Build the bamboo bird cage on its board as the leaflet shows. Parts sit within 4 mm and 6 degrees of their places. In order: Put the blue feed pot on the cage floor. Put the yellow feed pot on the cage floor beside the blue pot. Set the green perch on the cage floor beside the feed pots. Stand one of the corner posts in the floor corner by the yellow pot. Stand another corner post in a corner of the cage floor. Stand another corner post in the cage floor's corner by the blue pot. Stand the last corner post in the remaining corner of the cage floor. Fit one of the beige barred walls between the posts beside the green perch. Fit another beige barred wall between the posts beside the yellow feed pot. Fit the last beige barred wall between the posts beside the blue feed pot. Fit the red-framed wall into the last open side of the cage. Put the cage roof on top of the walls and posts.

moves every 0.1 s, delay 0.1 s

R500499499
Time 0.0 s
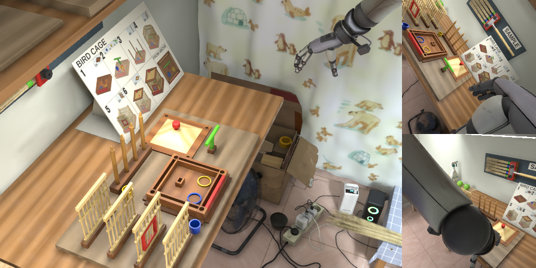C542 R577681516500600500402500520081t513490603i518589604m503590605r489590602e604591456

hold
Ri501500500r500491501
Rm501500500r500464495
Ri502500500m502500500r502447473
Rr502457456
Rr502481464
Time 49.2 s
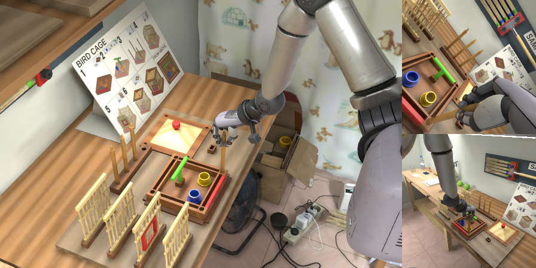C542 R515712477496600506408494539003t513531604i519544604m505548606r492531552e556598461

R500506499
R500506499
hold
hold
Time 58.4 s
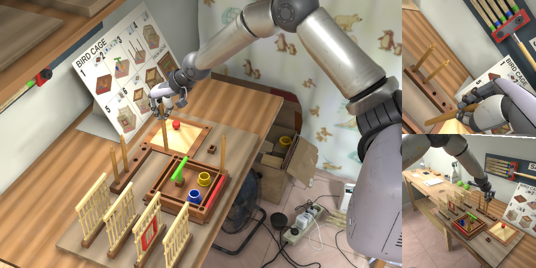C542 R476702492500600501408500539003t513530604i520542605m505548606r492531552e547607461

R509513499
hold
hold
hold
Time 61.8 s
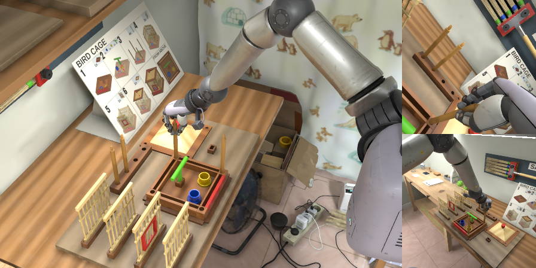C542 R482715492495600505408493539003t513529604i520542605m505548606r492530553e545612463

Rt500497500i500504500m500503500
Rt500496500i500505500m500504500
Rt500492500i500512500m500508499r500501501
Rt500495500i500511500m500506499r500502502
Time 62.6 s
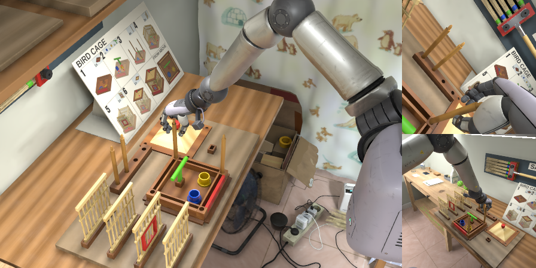C542 R482715492495600505408493539023t513521604i520557605m505558605r492533555e545612463

R500497499
R500490499
R499481498
R496466497
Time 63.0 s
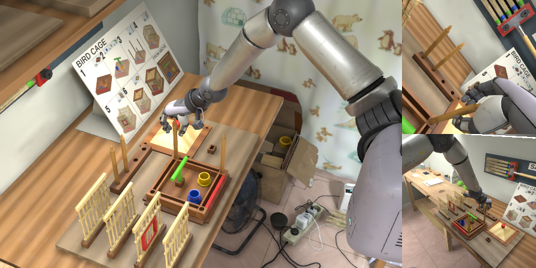C542 R482714492495600505408493539024t513521604i520557605m505558605r492534555e545612463

R490454495500500499500
R476449492499500499500
R463451488498500498500
R449461483498500498500
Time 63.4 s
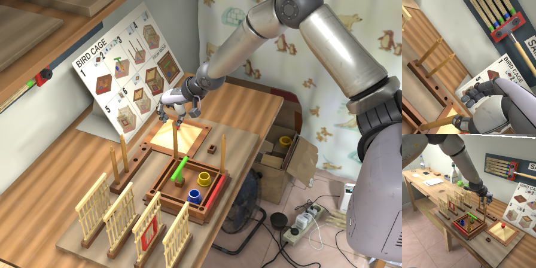C542 R479703491495600505408494539024t513521604i520557605m505558605r492534555e547605459

R440472480497500497500
R435488478
R436504479497500498500
R447525482498500498500
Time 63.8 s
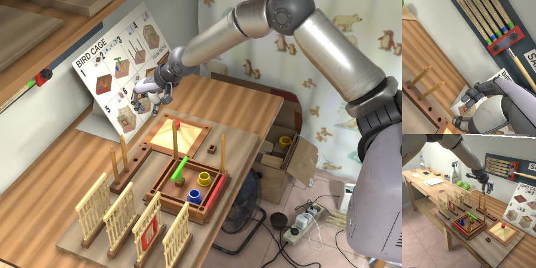C542 R462693486498600502408497539024t513521604i520557605m505558605r492534555e540606452

R461544486
R477555491
R489557495
R497548497
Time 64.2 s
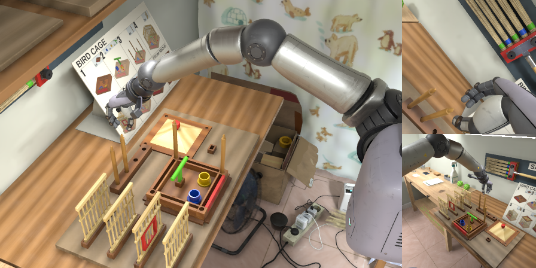C542 R448703481501600500408500540024t513521604i520557605m505558605r492534555e530622449

R500536498
R501521499
hold
R501503499
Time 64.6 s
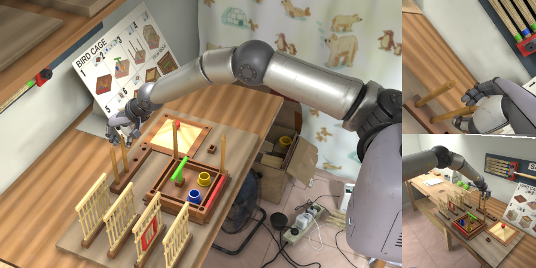C542 R447717480500600500408500540024t513521604i520557605m505558605r492534555e527632449

hold
hold
hold
Rt500504500i500498500m500496500
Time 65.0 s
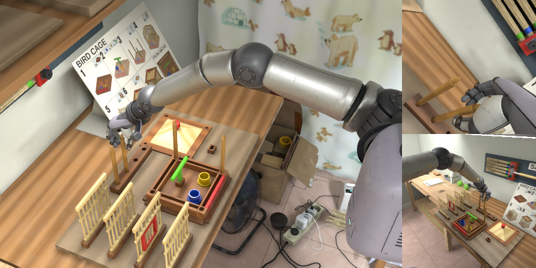C542 R447718480500600500408500540024t513521604i520557605m505558605r492534555e527633449

Rt500505500i500497500m500495500
Rm500495500
Rt500504500i500497500m500495500
Rt500503500i500497500m500495500
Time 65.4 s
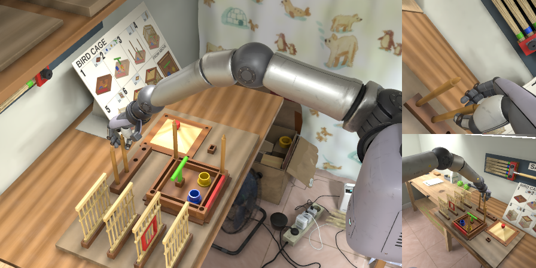C542 R447718480500600501408500540015t513526604i520554605m505553605r492534555e527633449

Rt499503500i500497500m500495500
Rt499503500i500497500m500495500
Rt500499500i500497501m500499500
Rt500499500i500496500
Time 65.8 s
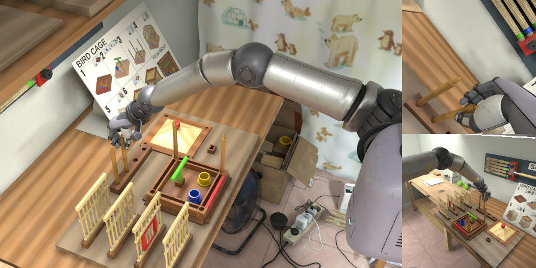C542 R447718480500600501408500539009t513528605i520551605m506548606r492534555e527633449

Ri500495500
Ri500494500
Ri500495500
Rt500503499i500499499m500498499
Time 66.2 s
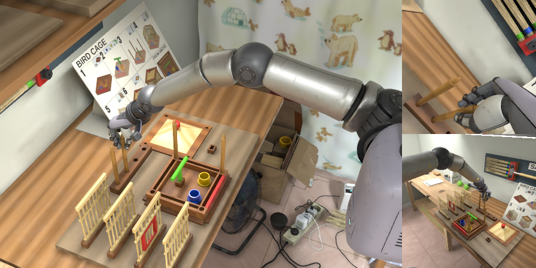C542 R447718480500600501408500539008t513526605i520545606m506548606r492534555e527633449

Rt500509498i499498498m500495498r500500499
Rt501511497i499498498m499494497r500500497
hold
Rt500509497i499497499m499494497
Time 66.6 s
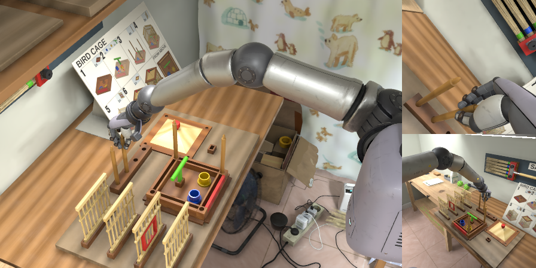C542 R447718480500600501408500540004t513529604i519543604m505548605r492534554e527633449

Rr500500498
Rr500500498
Rm500493497r500500498
Rt499509497r500500498
Rr500500498
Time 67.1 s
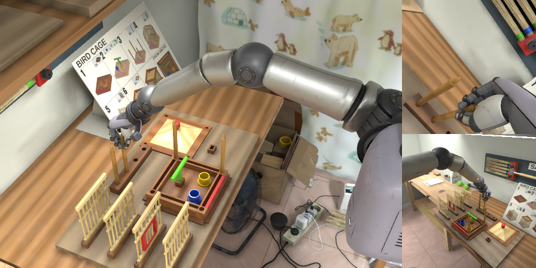C542 R447718480500600501408500540003t514530604i519543604m505547605r492534551e527633449

Rr500501498
Rt499510497r500499502
Rr500499502
hold
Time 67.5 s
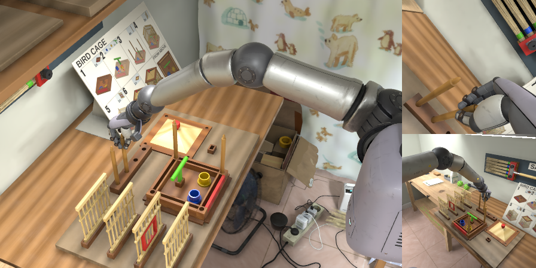C542 R447718480500600501408500540003t513530604i519543604m505548605r492533550e527633449

Rr500499501
hold
Rr500499501
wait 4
R501489499
R501477499
R502459498
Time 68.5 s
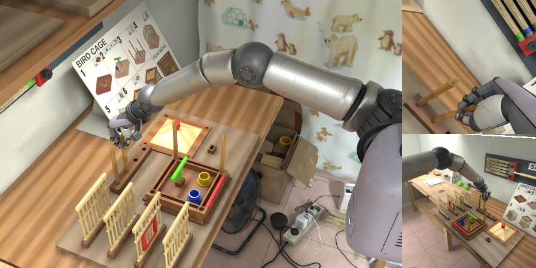C542 R447717480500600501408500540003t513530604i519543604m505548605r492532552e527632449

R506445495
R516438488
R529441479
R545456469
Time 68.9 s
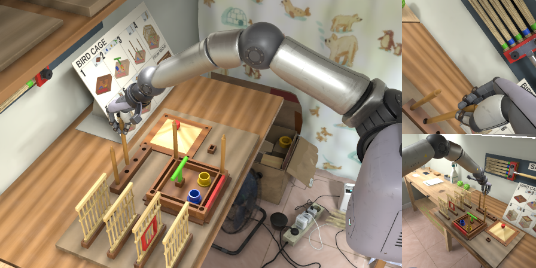C542 R449701479500600501408500539003t513530604i519543604m505548605r492532552e530621448

R556473462499500500500
R563488458
R566497456
R567501455
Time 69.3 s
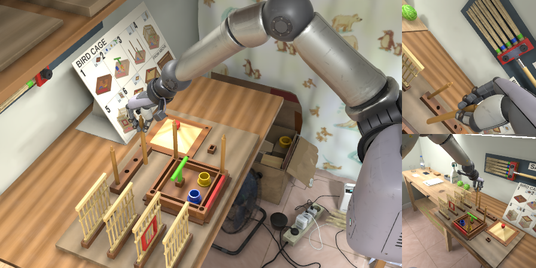C542 R465693468499600500408499539003t513530604i519543604m505548605r492532552e539601441

R567503454
R567504454
R565507455
R557519461
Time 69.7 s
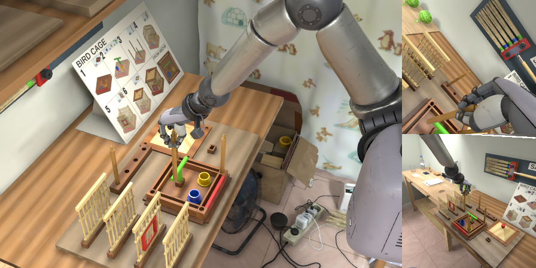C542 R486693454499600500408499539003t513530604i519543604m505548605r492532552e547590432

R546532469e491505480
R530537480e479515489
R516534489
R506523495
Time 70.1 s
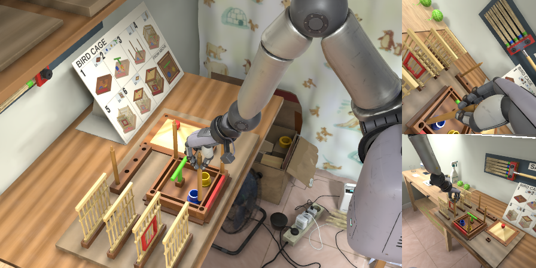C542 R499702445499600500408500539003t513530604i519543604m505548605r492532552e547589425

hold
R501504499
hold
hold
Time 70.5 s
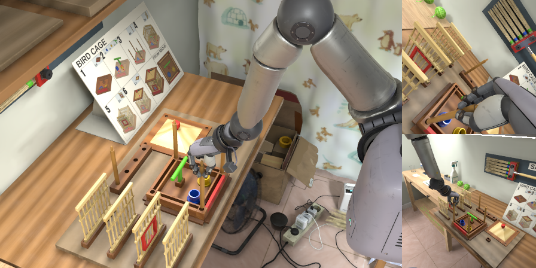C542 R500707445500600500408500539003t513530604i519543604m505548605r492532552e542593425

hold
hold
hold
R500500500
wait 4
R500500498501500500500
R500500497502500501500
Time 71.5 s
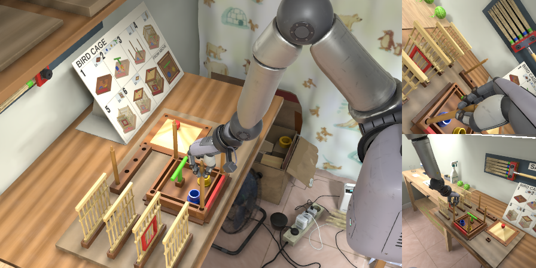C542 R500707445500600500408500539003t513530604i519543604m505548605r492532552e542593425

R500501496503500501500
R500501496504500501500
R501503496
R501504497502500501500
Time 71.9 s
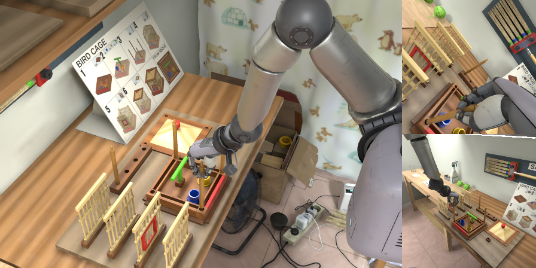C542 R500707445499600502408498539003t513530604i519543604m505548605r492532552e541594422

R501506498
R500506499
R500506500
R500506499
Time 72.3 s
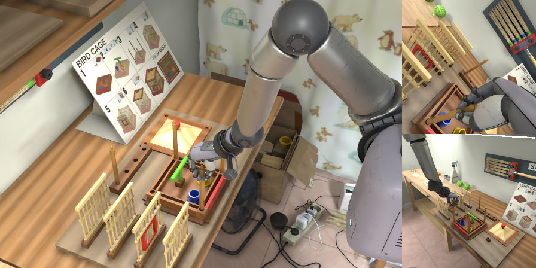C542 R500709444498600504408497539003t513530604i519543604m505548605r492532552e540595420

R500507499
R500507499
R500506499
R500506500
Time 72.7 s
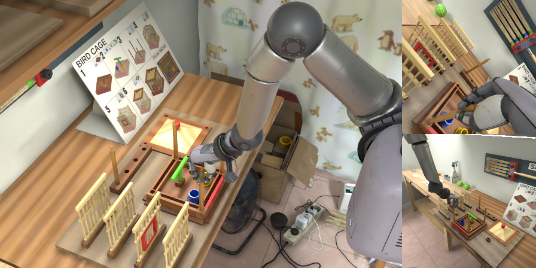C542 R500711444498600504408497539003t513530604i519543604m505548605r492532552e538597421

R501506499
R501507499
R501507499
R500506499
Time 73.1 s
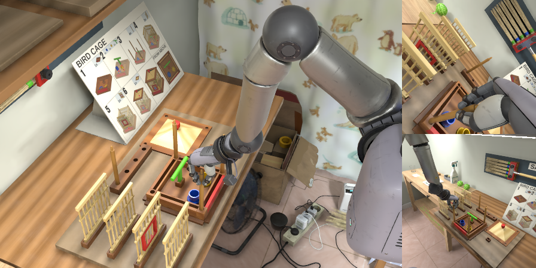C542 R500713444498600504408497539003t513530604i519543604m505548605r492532552e536599421

R500504499
hold
hold
hold
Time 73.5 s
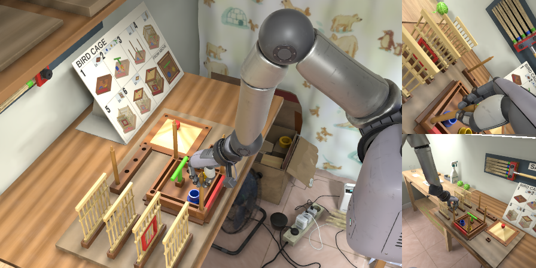C542 R500715444498600504408497539003t513530604i519543604m505548605r492532552e535600421

Rt499507498m500495498r500499501
Rt500502499i500499500m500498499
Rt500499500i500501500m500501500r500501500
Rt500498500i500502500m500502500r500501499
Rt500497500i500504500m500503500
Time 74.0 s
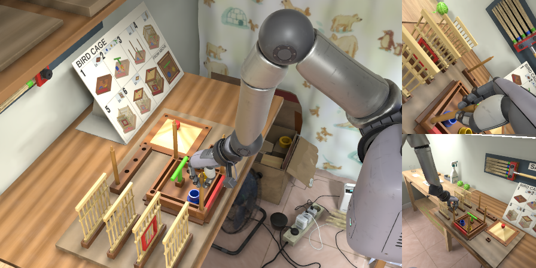C542 R500715444498600504408497539005t513529604i519543604m505548606r492531553e535600421

Rt500496500i500505500m500504500
Rt500493500i500511501m500508500r500501502
Rt500495500i501510501r500501503
Ri501508501r500501503
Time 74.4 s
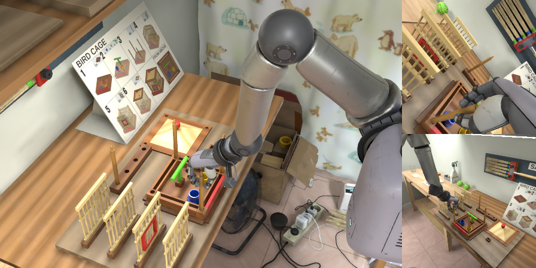C542 R500715444498600504408497539015t513524604i519549604m505554606r492532552e535600421

Rr500501502
hold
hold
R500498500
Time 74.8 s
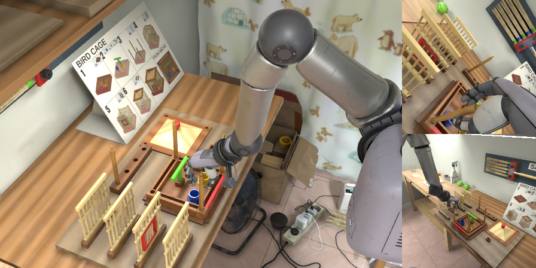C542 R500715444498600504408497539024t513521604i520557605m505558606r492533555e535600421

R500491500
R500481500
R500464499
R499450500
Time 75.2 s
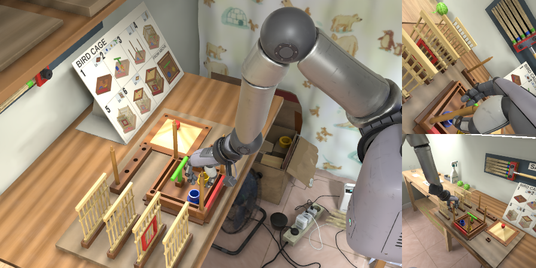C542 R500713444498600504408497539024t513521604i520557605m505558606r492534555e537599421

R492440503
R483439507
R467448514499500499500
R452462520
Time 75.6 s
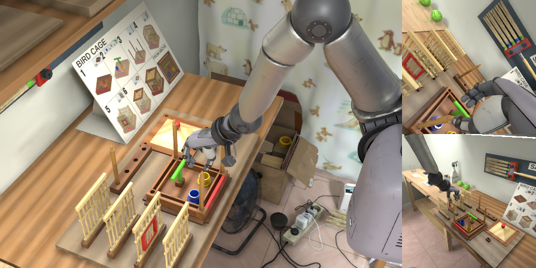C542 R498697445498600504408497539024t513521604i520557605m505558606r492534555e549587420

R441478525
R435490528499500499500
R433498529
R433501529499500500500
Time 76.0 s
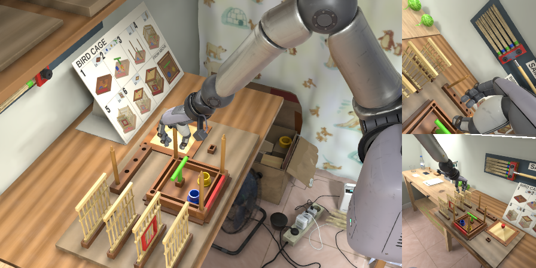C542 R482688452499600503408498539024t513521604i520557605m505558606r492534555e549588424

R434502529
R434504529499500500500
R436512528
R440522526499500500500
